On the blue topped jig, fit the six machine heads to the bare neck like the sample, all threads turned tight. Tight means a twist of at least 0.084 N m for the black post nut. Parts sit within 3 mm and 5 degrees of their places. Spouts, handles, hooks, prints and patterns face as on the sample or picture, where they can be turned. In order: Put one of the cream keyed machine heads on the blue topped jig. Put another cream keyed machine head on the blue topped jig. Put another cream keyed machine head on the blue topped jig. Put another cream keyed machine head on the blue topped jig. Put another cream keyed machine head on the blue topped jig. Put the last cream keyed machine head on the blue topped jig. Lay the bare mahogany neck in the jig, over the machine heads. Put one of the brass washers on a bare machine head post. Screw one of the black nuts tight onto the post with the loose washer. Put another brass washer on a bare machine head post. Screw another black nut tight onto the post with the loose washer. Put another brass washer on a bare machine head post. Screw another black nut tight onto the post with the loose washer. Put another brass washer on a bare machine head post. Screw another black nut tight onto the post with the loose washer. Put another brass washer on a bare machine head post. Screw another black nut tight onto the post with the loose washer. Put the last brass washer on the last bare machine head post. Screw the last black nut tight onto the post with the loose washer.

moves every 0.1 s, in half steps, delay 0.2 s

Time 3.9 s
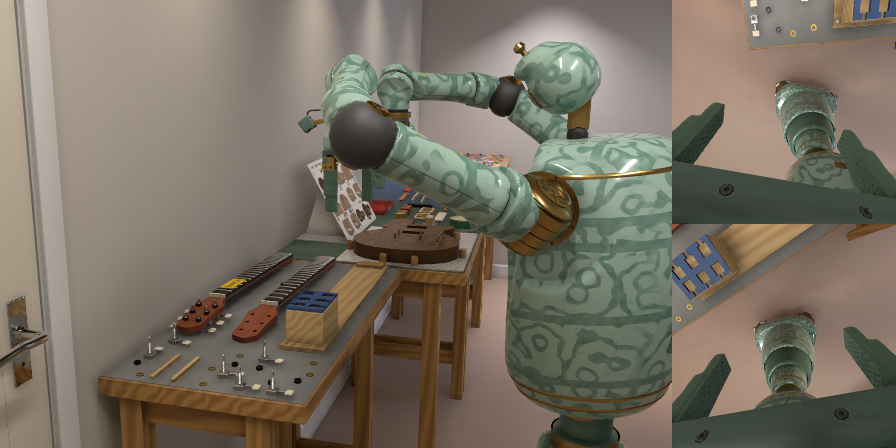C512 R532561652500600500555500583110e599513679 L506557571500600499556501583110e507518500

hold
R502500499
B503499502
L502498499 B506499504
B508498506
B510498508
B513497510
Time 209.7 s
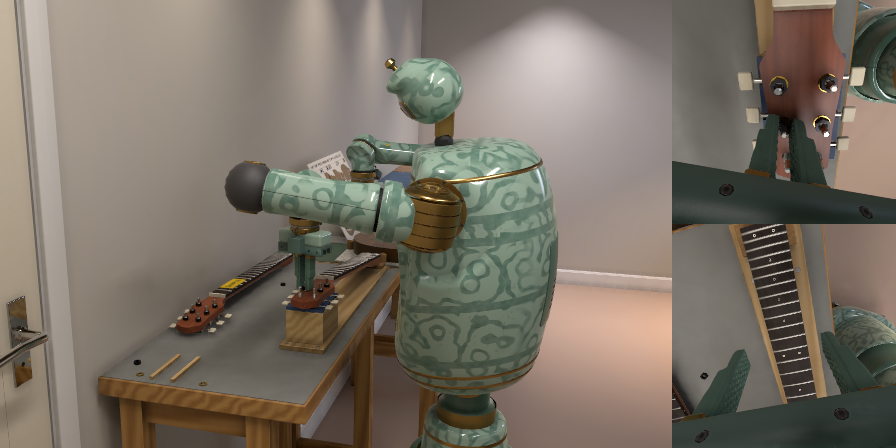C512 R518607741500600500596500473070e591560744 L484617634500600499579499439012e461549566

L500502500500604500500
L500502498500604500500e500548498
L500502498500602500500
L500502498500602500500
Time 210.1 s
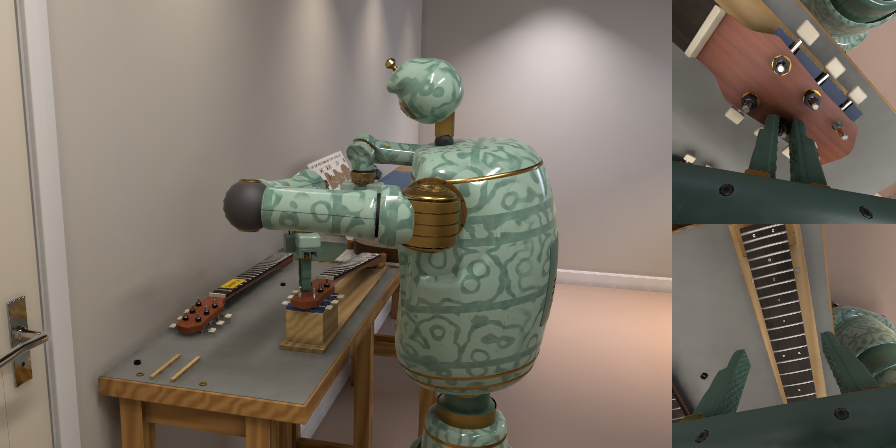C512 R518607741500600500596500473070e591560744 L484617634500600499513499401012e460557565

L500502498500604500500
L500504500500604500500
L502504500500602500500e506546504
L502504498500602500500
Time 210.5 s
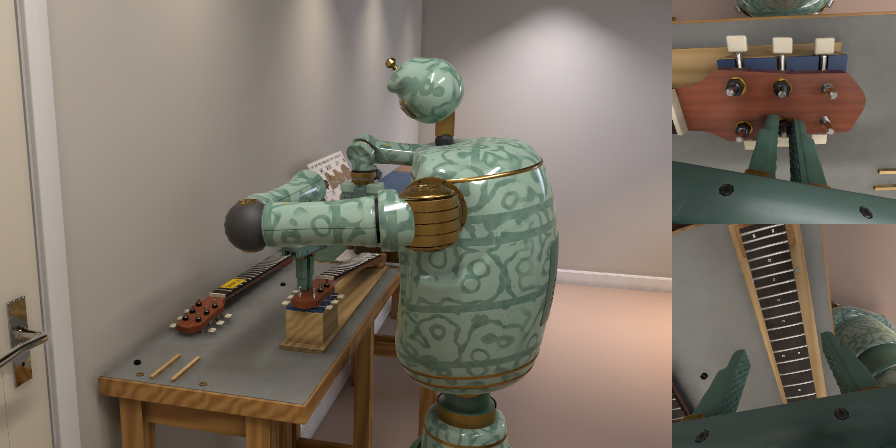C512 R518607742500600500596500473070e591560744 L484616634500600500439500421012e461566565

L502504498500604500500
L502504500498604500500e510544504
L502504500498604498500
L502504500498604498500
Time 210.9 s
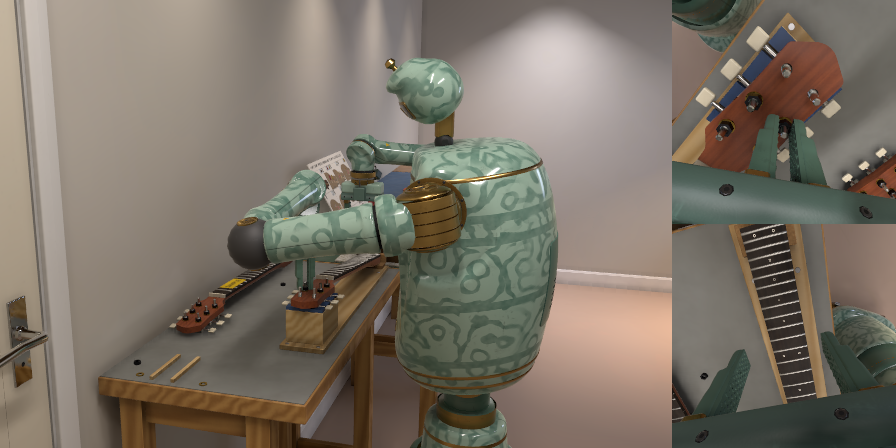C512 R518607742500600500596500473070e591560744 L484616634500600500401500488012e462574566

L502504498500604498500
L502504498500602498500e516544508
L502504500500596500500
L502504500500560500500
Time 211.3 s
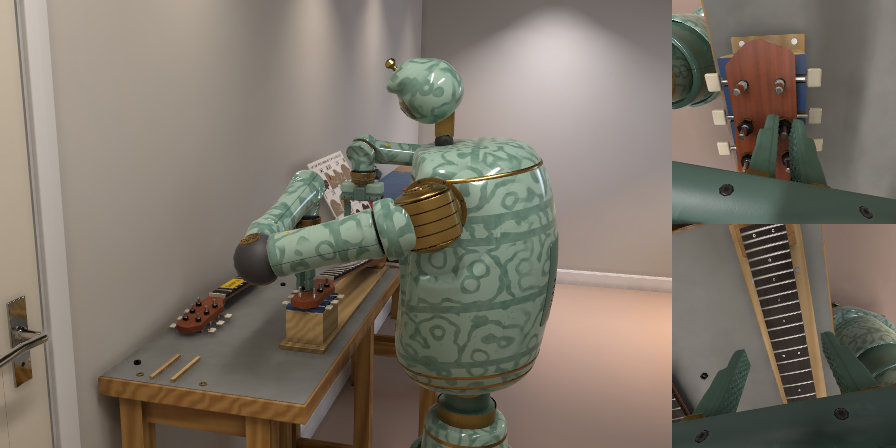C512 R518607742500600500596500473070e591560744 L484616634500600499422500562012e464582567

hold
hold
hold
L500500500500500500500
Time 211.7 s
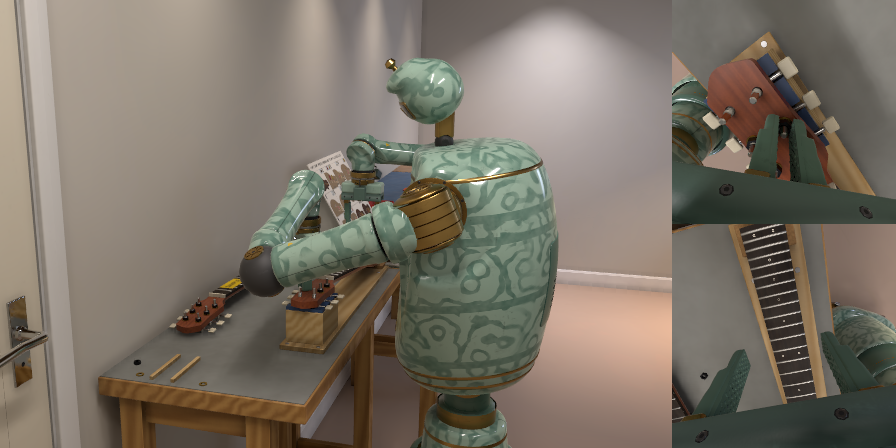C512 R518607741500600500596500473070e591560744 L484616634500600500457500590012e466587568

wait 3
L502502500500496500510
L502502498500490500508
L502502498500476500500
L502502500500456500500
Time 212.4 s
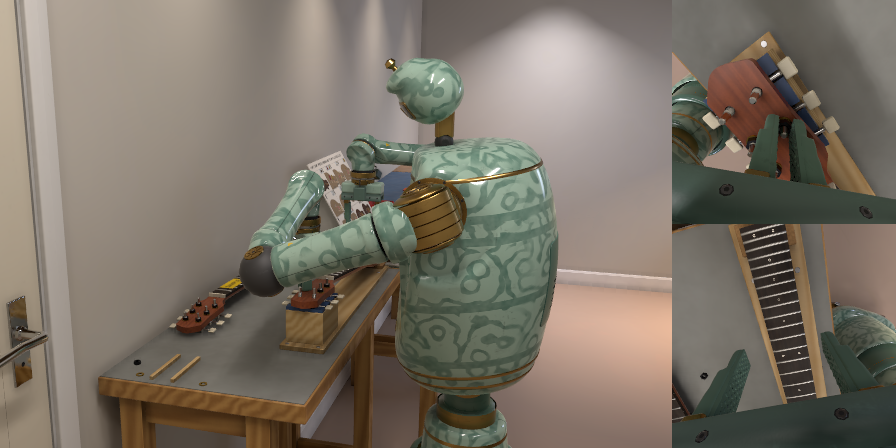C512 R518607741500600500596500473070e591560744 L484616634500600500456500590012e466587568

L502502500500430500500
L500502500500408500500
L500500498500398500500e488466492
L500498498500396500500
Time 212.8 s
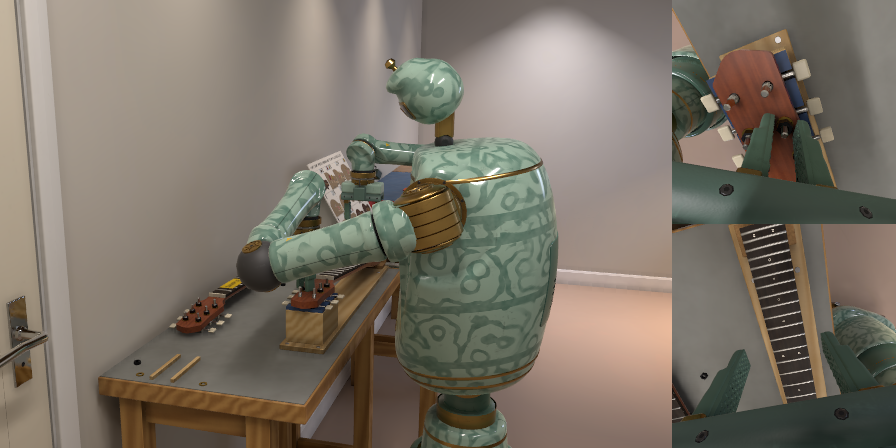C512 R518607741500600500596500473070e591560744 L484617634500600500429500571020e465584568

L500498500500396500500
L500498500500396500500e492466496
L500498498502396500500
L500498498502396500500
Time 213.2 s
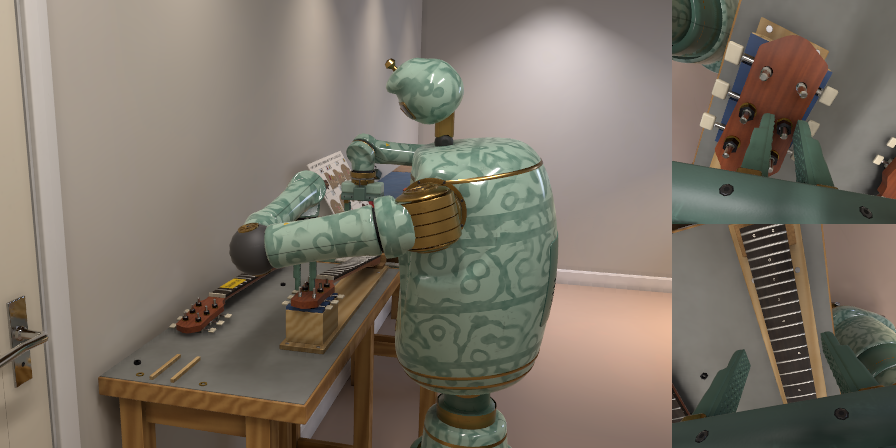C512 R518607741500600500596500473070e591560744 L484617634500600499400500500020e462575566

L502498500500396500500
L502498500500398500500
L500498500500398500500
L500498500500396500500e498466500
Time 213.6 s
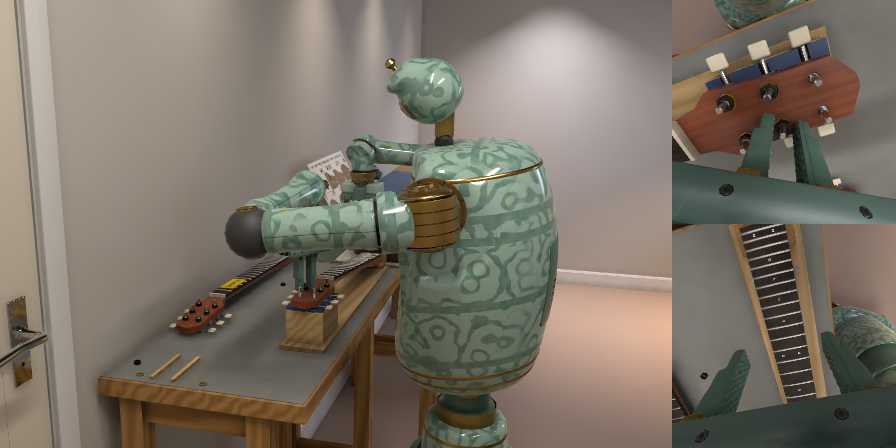C512 R518607741500600500596500473070e591560744 L484617634500600499431500428020e461567565

L500498500500396500500
L502500500500398500500
L502500500500398500500
L500498498500396500500
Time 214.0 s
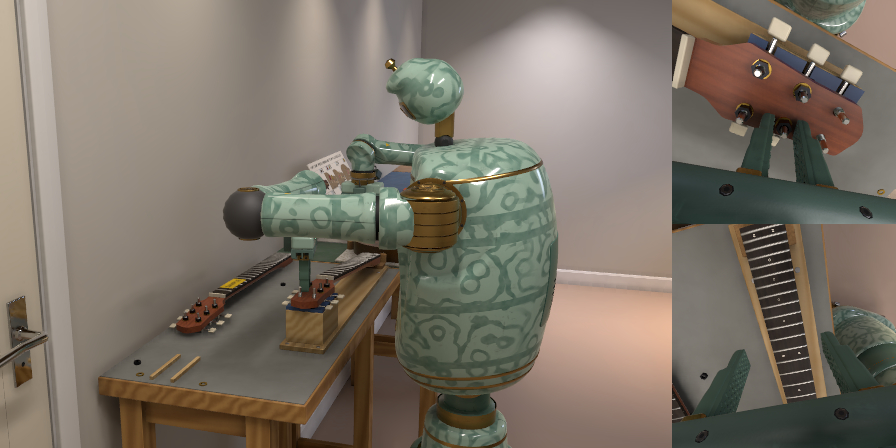C512 R518607741500600500596500473070e591560744 L483617634500600499503499400020e460558565

L500498498500396500500
L502498500500398500500
L502498500500408500500
L500498498500422500480
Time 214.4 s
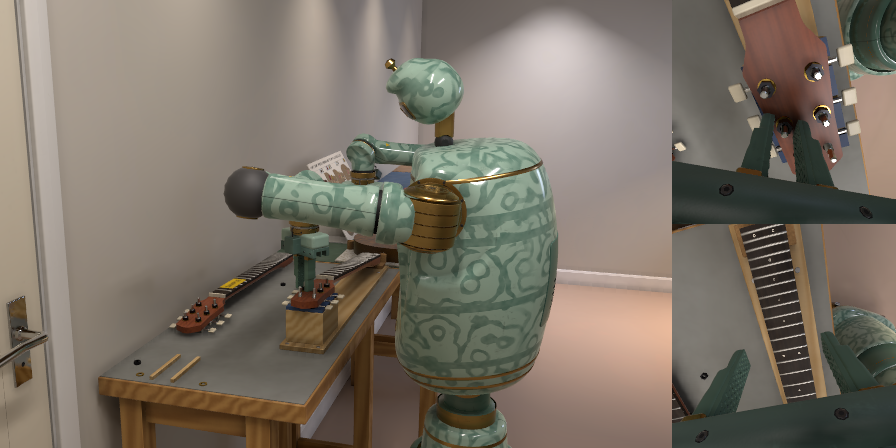C512 R518607741500600500596500473070e591560744 L483617634500600499573500432020e461549566

L500500498500444500500
L500500500500470500500
L502500500500510500500
L502500500500548500500e494526496
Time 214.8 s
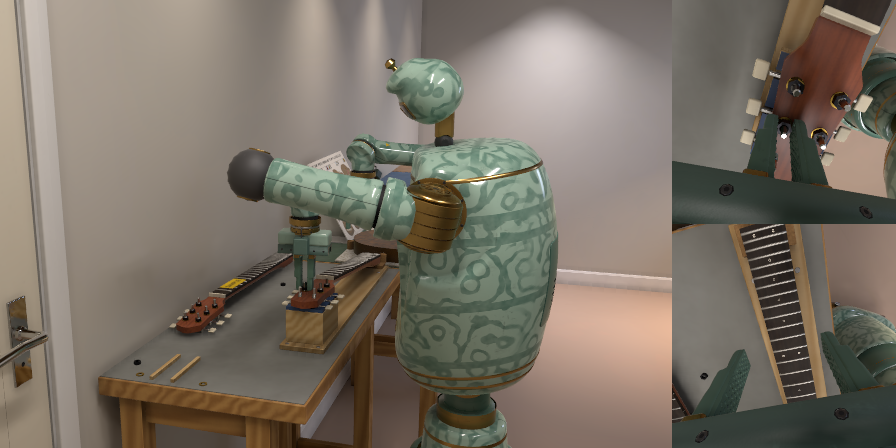C512 R518607741500600500596500473070e591560744 L483617634500600499599500484014e462542567

L500500498500578500500
L500500498500596498500
L500502500500602500500
L500502500500604500500
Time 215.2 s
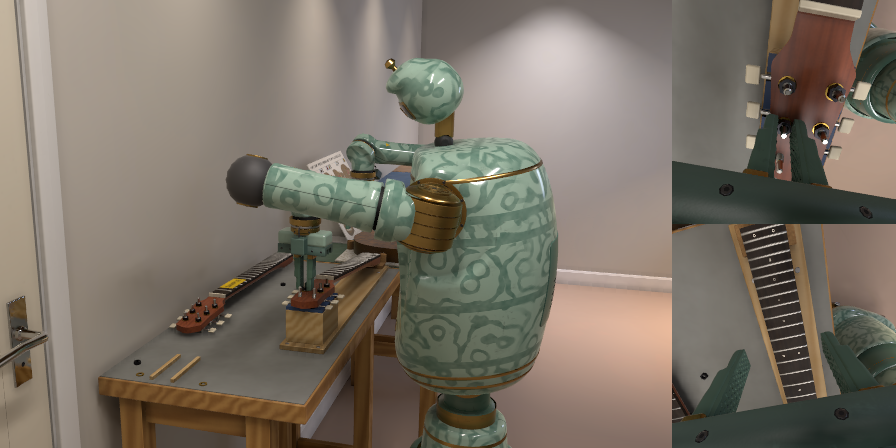C512 R518607741500600500596500473070e591560744 L483617634500600499590500456014e462546567

L500502500500604500500
L500502500500602500500
L502502498500602500500e500546500
L502502498500604500500
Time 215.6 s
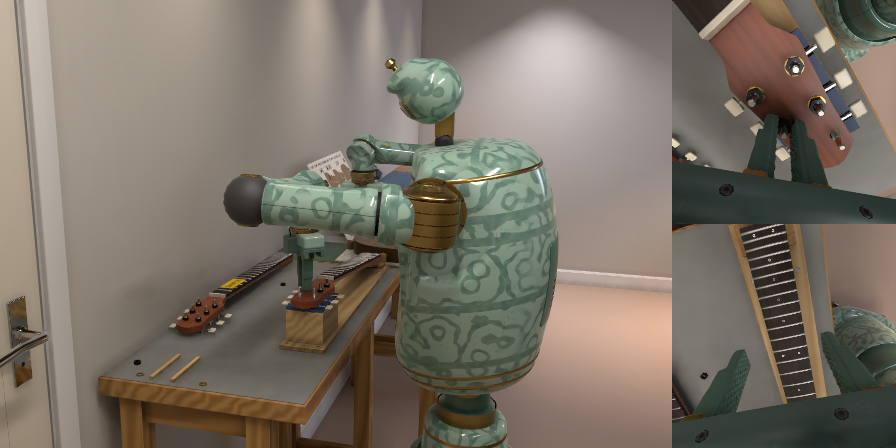C512 R518607741500600500596500473070e591560744 L483617634500600499532499405014e460555565

L500502500500602500500
L500502500498602500500
L502502498498604500500
L502502498500604500500e506546502
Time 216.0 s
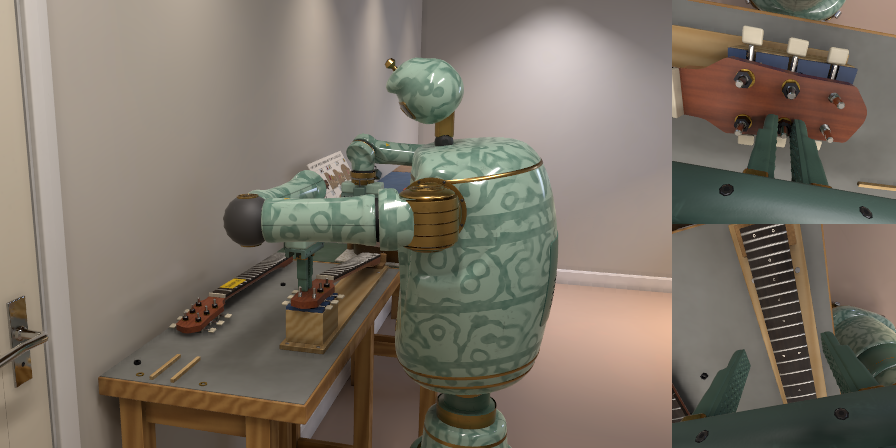C512 R518607741500600500596500473070e591560744 L484617634500600500456500410014e460563565

L500502498500602498500
L500504500500602498500
L502504500500604500500
L502504498500604500500e512544508
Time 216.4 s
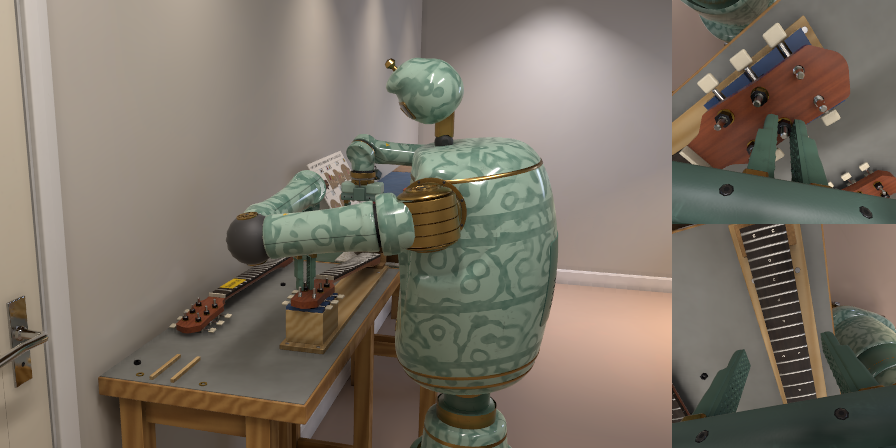C512 R518607742500600500596500473070e591560744 L484617634500600500405500468014e462572566

L502504498500604500500
L502504500500602500500
L502504500498602500500e516540510
L502504500498596498500
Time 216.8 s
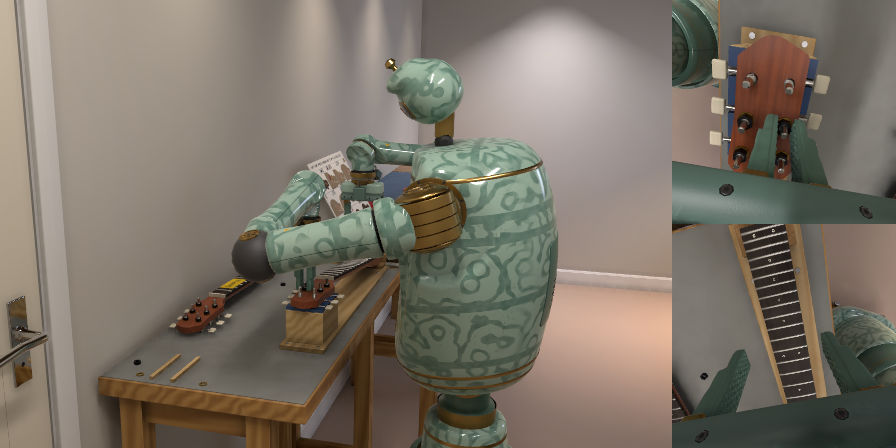C512 R518607742500600500596500473070e591560744 L484617634500600500411500546014e464580567

L502504500500560498500
hold
hold
hold
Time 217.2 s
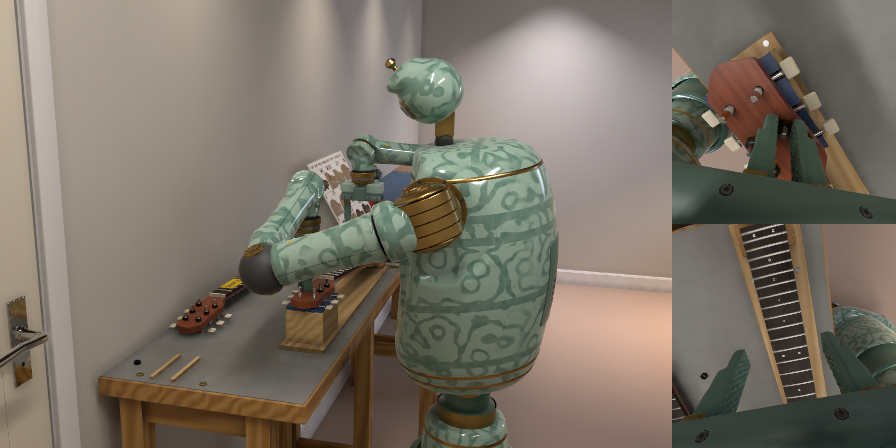C512 R518607741500600500596500473070e591560744 L484617634500600499456500590014e466587568

L500500500500500500500
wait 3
L502500500500496500510
L502502500500490500506
L502502498500474500500
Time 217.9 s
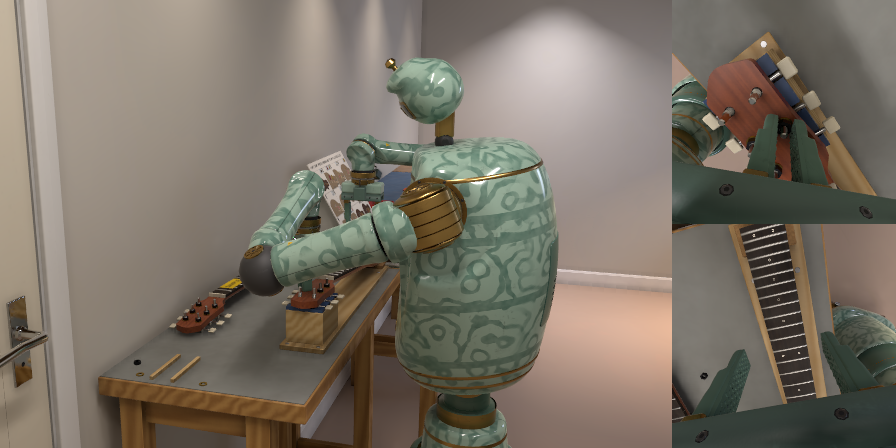C512 R518607741500600500596500473070e591560744 L484617634500600500457500591014e466587568

L500500498500456500500
L500498500500430500500
L500498500500406500500
L500498500500394500500e488466492
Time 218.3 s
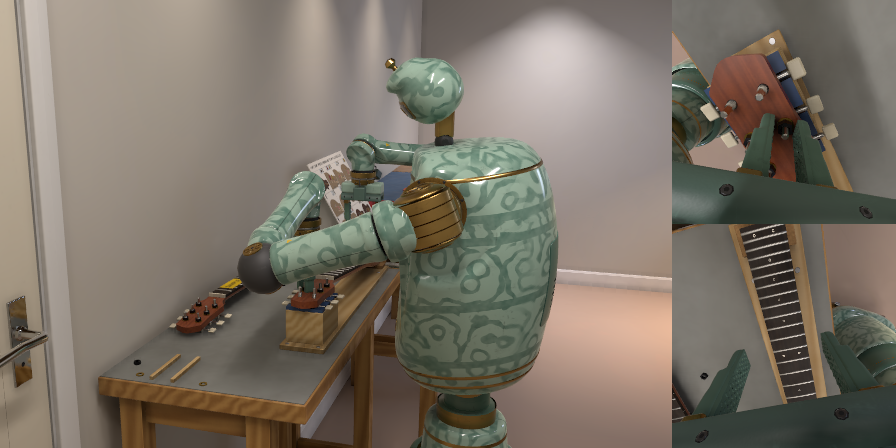C512 R518607741500600500596500473070e591560744 L484617634500600499441501580020e465585568

L500498498500394500500
L500498498500394502500
L500498500500392502500
L500498500502392500500e494466498
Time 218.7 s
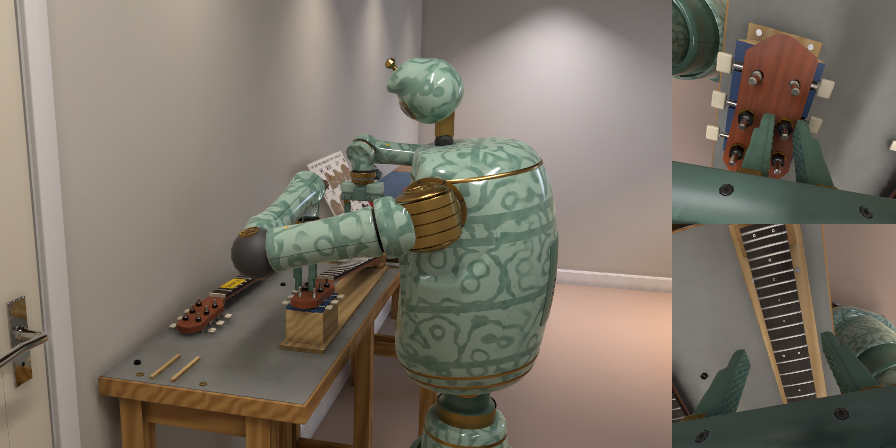C512 R518607741500600500596500473070e591560744 L484617634501600499401501517020e463577566

L500498500502394500500
L502498498500394500500
L502498498500394500500
L500498500500394500500
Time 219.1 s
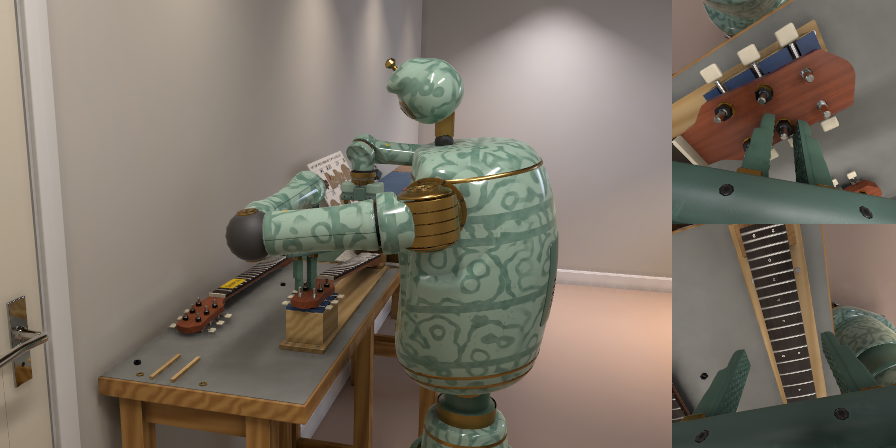C512 R518607741500600500596500473070e591560744 L484617634500600499421500439020e461568565

L500498500500394500500e498466498
L500500500500392500500
L500500500500392500500
L502498500500394500500
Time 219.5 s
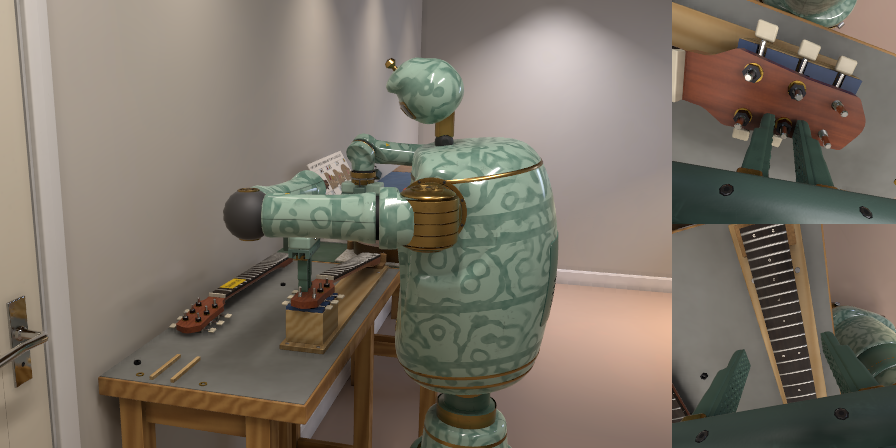C512 R518607741500600500596500473070e591560744 L484617634500600499490499401020e460559565

L502498498500394500500
L500498498500394500500
L500498500500394500500
L502498500500392500500
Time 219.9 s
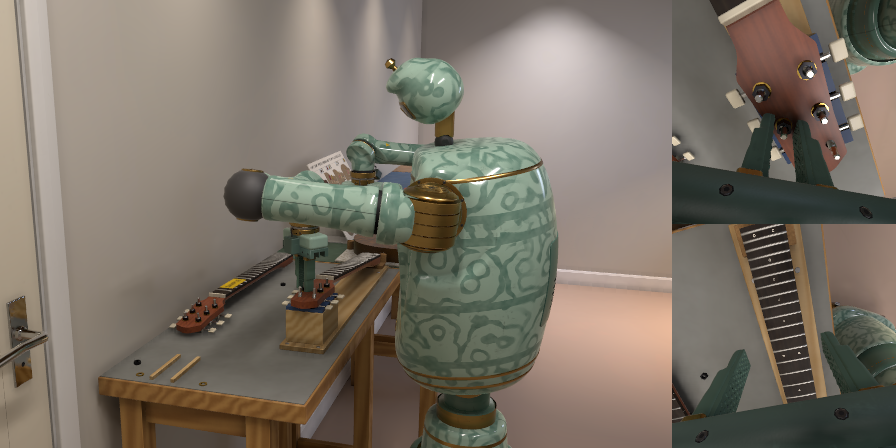C512 R518607741500600500596500473070e591560744 L484617634500600499566499425020e461550566

L502498500500396500500
L500498500500406500500
L500498498500420500480
L500498498500444500500
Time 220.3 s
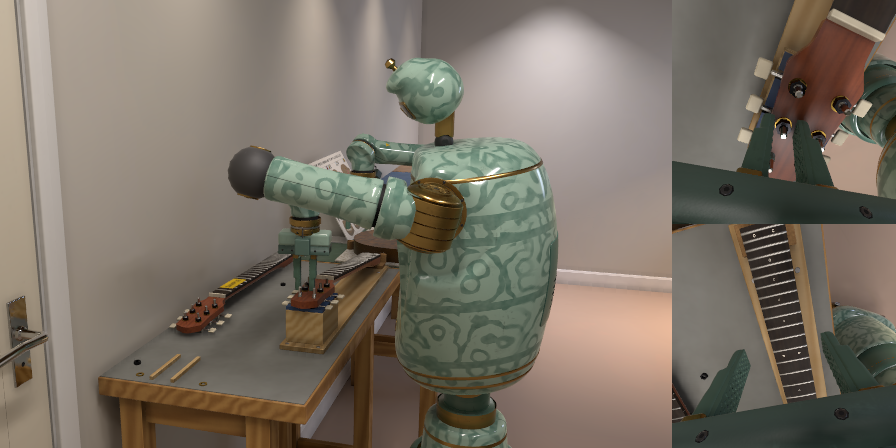C512 R518607741500600500596500473070e591560744 L484617634500600499600500496020e463541568

L500498500500466500500
L500500500500484500500
hold
hold
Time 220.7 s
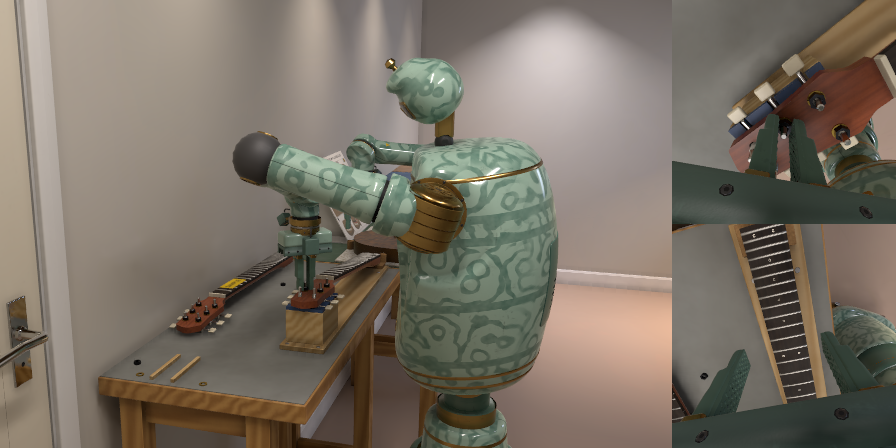C512 R518607741500600500596500473070e591560744 L483617634500600499591500541012e465535569

L502500498500526500500
L502500498500556500500
L500500500500580500500
L500500500500594500500e486546488
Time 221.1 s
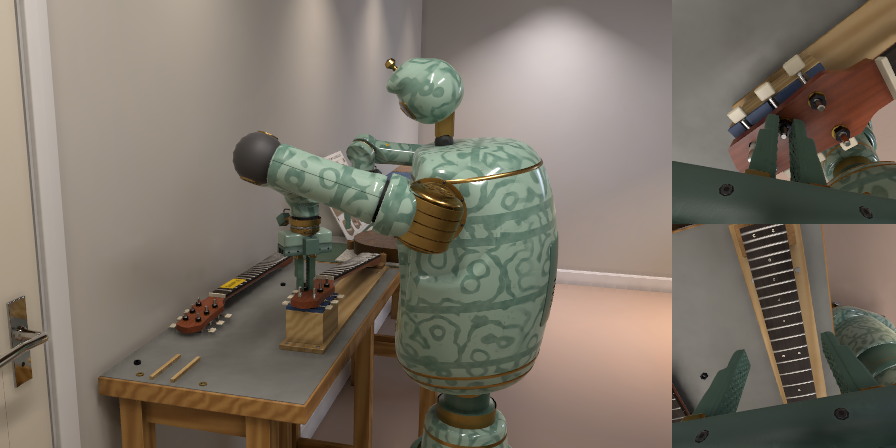C512 R518607741500600500596500473070e591560744 L483617634500600499594500535012e464536569

L500500498500598500500
L500502498500600500500
L500502500500602500500
L500502500500600500500
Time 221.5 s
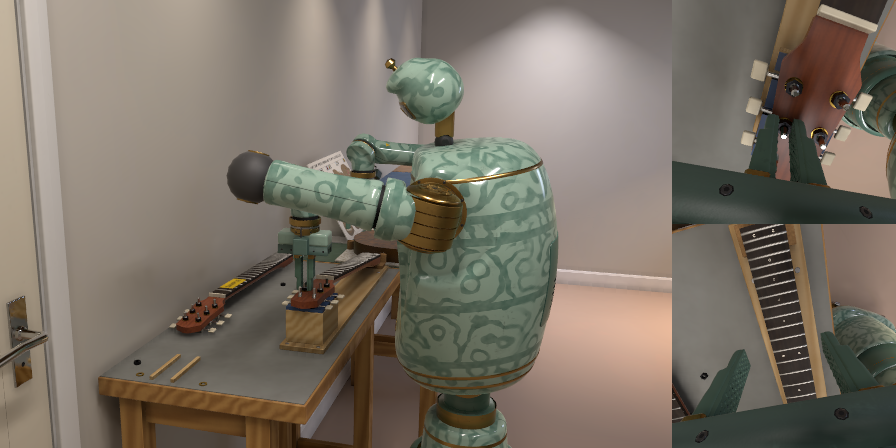C512 R518607741500600500596500473070e591560744 L483617634500600499595500469012e462545567

L500502498500600500500
L500502498500600500500
L500502498500602500500
L500502500500602500500e500544500
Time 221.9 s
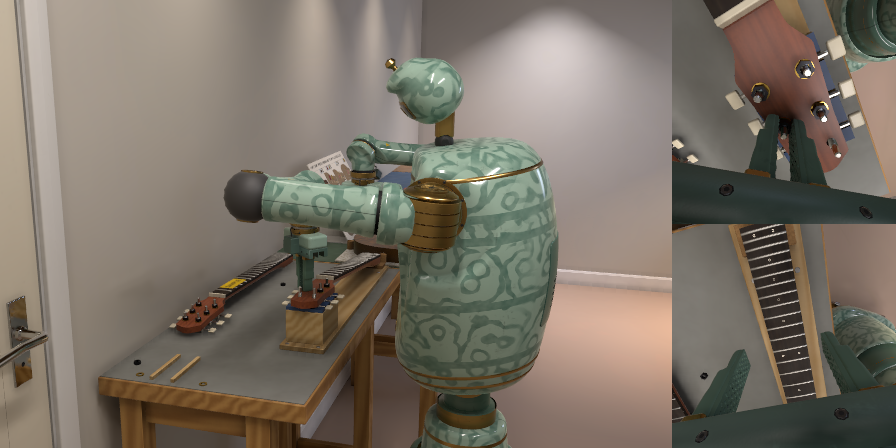C512 R518607741500600500596500473070e591560744 L484617634500600500546500411012e461553566

L500502500498600500500
L500502500500600500500
L500502498500600500500
L500504498500600500500e504544502
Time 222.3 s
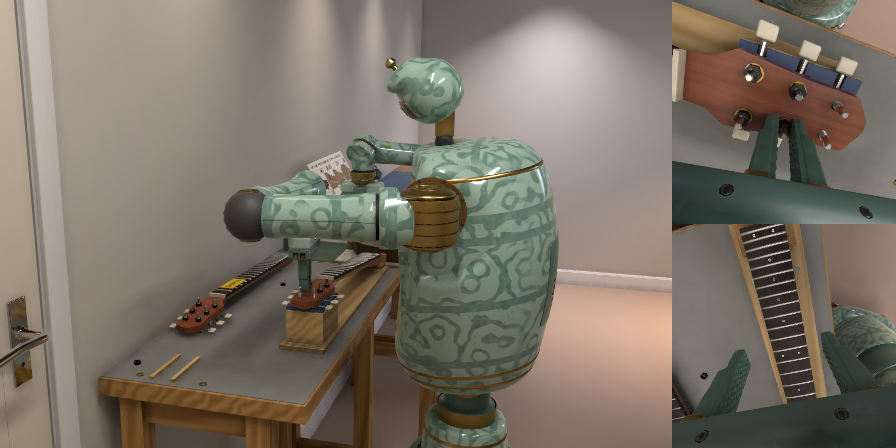C512 R518607741500600500596500473070e591560744 L484617634500600499471499404012e460561565

L502504500500602500500
L502504500500602500500
L502504500500602500500
L502504500498600500500e510544506
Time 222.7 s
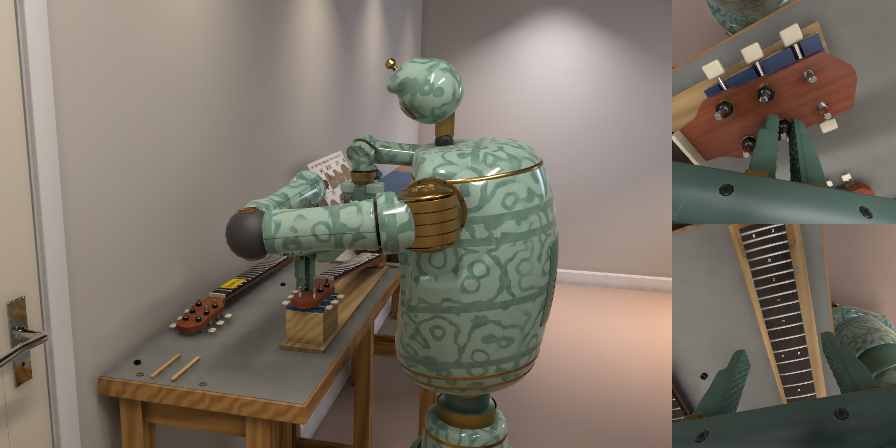C512 R518607741500600500596500473070e591560744 L484617634500600500413500452012e461570565

L502504500498600500500
L502504500500600498500
L502504500500598498500
L502504500500594500500
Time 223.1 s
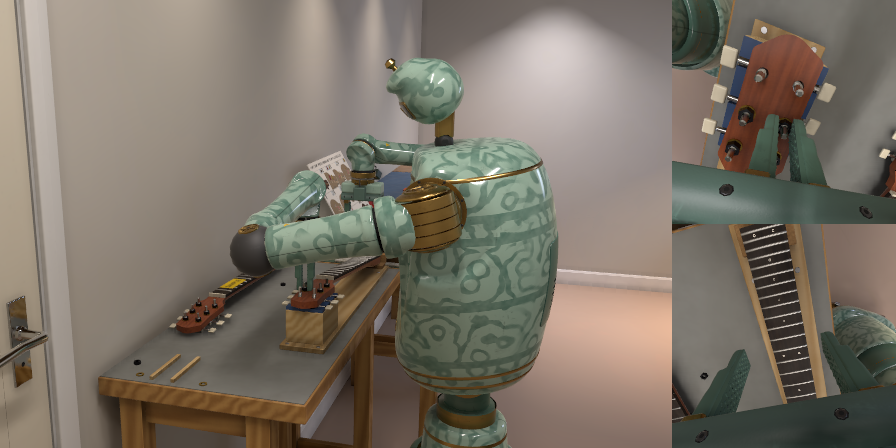C512 R518607741500600500596500473070e591560744 L484617634500600499404500526012e463578567

L502504500500582500500e514536508
L502504500498564498500
L502504500500538498500
hold
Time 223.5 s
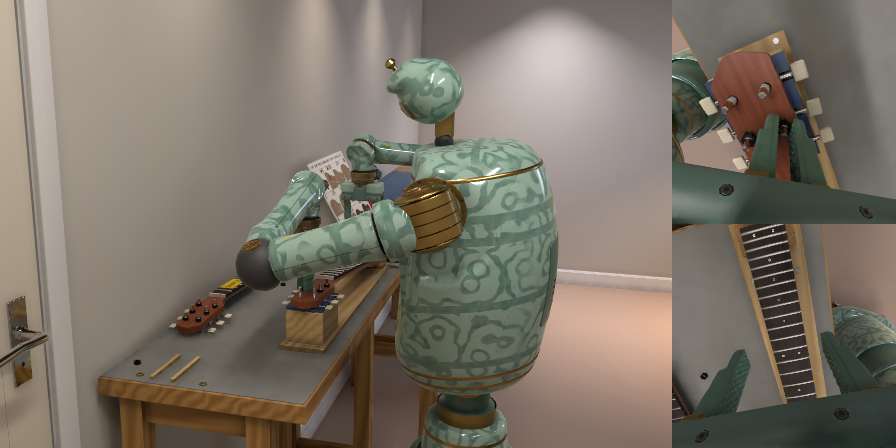C512 R518607741500600500596500473070e591560744 L483617634500600500443500582012e465585568

L502504500500502500500
hold
L502504500500502500500
L502504500500512500500
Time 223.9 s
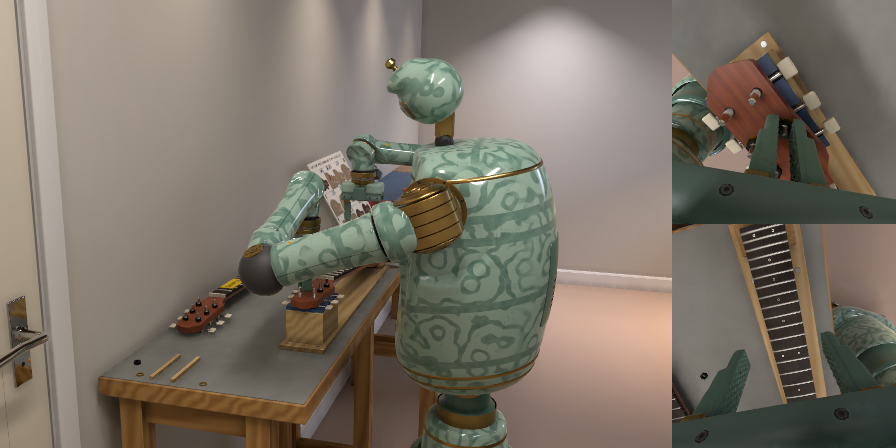C512 R518607741500600500596500473070e591560744 L483617634500600500457500590012e466586568

L502504500500520500500
L502504500500514500500
hold
hold
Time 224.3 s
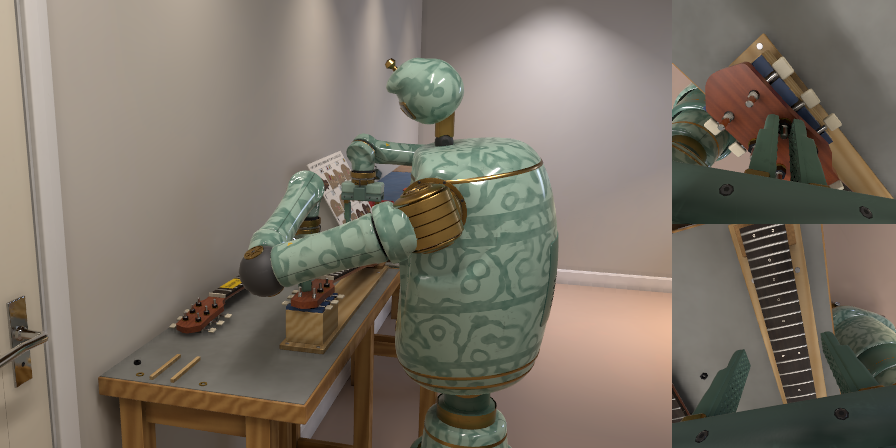C512 R518607741500600500596500473070e591560744 L483617634500600500466500594012e466587568

L500500500
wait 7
L500500500500500500510
L500500500500500500508
hold
